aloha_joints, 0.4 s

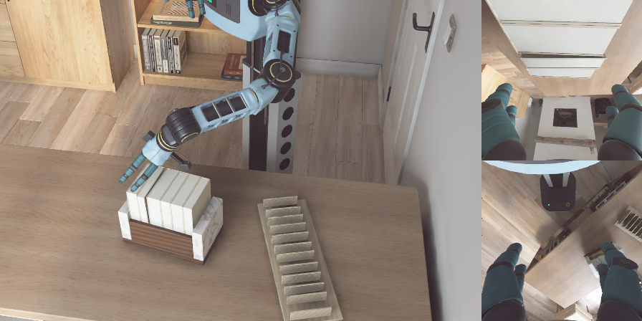R joints 125 10 -80 102 127 -97 7, 277 42 508, 0 0 -100, 0 100 0, 112, tips 19 -66 131, 19 66 131, -19 66 131, -19 -66 131. L joints 58 47 -47 58 -84 75 30, 618 319 255, 29 -54 -79, 85 52 -4, 112, tips 18 77 125, 19 -77 125, -19 -77 125, -19 77 125. Torso joints 805. Base. Camera 1156 1423 1299, -47 -60 -65, -79 62 0
[1.010, 0.826, -0.819, 1.012, -1.463, 1.304, 0.528, 1.00, 0.018, 0.077, 0.125, 0.019, -0.077, 0.125, -0.019, -0.077, 0.125, -0.019, 0.077, 0.125, 2.175, 0.177, -1.393, 1.778, 2.216, -1.696, 0.126, 1.00, 0.019, -0.066, 0.131, 0.019, 0.066, 0.131, -0.019, 0.066, 0.131, -0.019, -0.066, 0.131, 0.805, 0.000, 0.000, 0.000]

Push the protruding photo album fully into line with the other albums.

[1.009, 0.828, -0.818, 1.016, -1.463, 1.303, 0.531, 1.00, 0.018, 0.077, 0.124, 0.019, -0.077, 0.124, -0.019, -0.077, 0.124, -0.019, 0.077, 0.124, 2.175, 0.178, -1.392, 1.779, 2.216, -1.695, 0.127, 1.00, 0.019, -0.066, 0.131, 0.019, 0.066, 0.131, -0.019, 0.066, 0.131, -0.019, -0.066, 0.131, 0.805, 0.000, 0.000, 0.000]
